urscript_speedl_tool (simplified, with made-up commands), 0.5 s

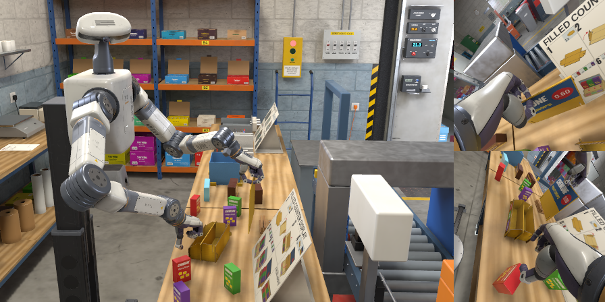R -131 767 1416, 6 99 9, 56 -10 82, 39, tips 15 9 115, 15 84 116, 6 44 74, -10 40 66, -21 39 60. L 110 653 1683, 11 99 0, -99 11 6, 0, tips 18 -37 107, 19 -51 108, 7 -45 63, -10 -43 56, -22 -41 51. Base. Camera 890, 0 29 96, 100 -1 0

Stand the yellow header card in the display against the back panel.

right: speedl(in_tool([0.000, 0.000, 0.000, 0.00, 0.00, 0.00]), a=5)
right: rq_move(151)
right: set_thumb([0.000, 0.000, 0.000])
right: set_index([0.000, 0.000, 0.000])
right: set_middle([0.000, 0.000, 0.000])
right: set_ring([0.000, 0.000, 0.000])
right: set_little([0.000, 0.000, 0.000])
left: speedl(in_tool([0.154, 0.164, -0.056, 0.02, 0.01, 0.15]), a=5)
left: rq_move(255)
left: set_thumb([0.000, 0.000, 0.000])
left: set_index([0.000, 0.000, 0.000])
left: set_middle([0.000, 0.000, 0.000])
left: set_ring([0.000, 0.000, 0.000])
left: set_little([0.000, 0.000, 0.000])
set_base([0.000, 0.000, 0.000])
